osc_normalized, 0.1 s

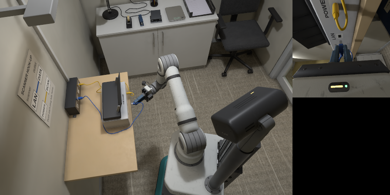R 431 -278 47, 59 81 -1, 0 -1 -100, 12. Base. Camera 125 447 1246, 17 -53 -83, -98 -21 -7

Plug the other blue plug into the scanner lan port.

[0.024, 0.010, 0.010, 0.000, 0.000, 0.000, 1.00, 0.000, 0.000, 0.000]
